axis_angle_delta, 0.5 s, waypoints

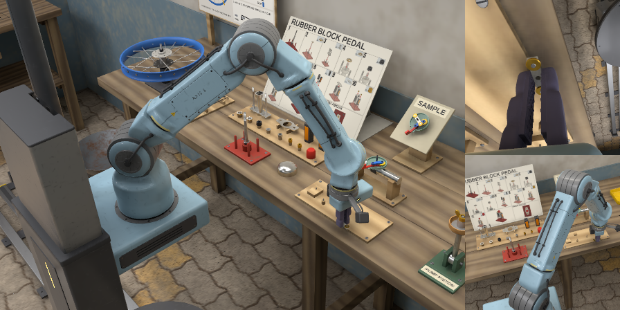R 382 -390 833, 0 0 -100, -99 15 0, 8. Camera -431 -1065 1768, 49 66 -57, 77 -63 -7

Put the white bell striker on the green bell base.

position: 5.6 1.7 11.1; rotation: 0.01 -0.01 -1.00 10.2; gripper: 0.5
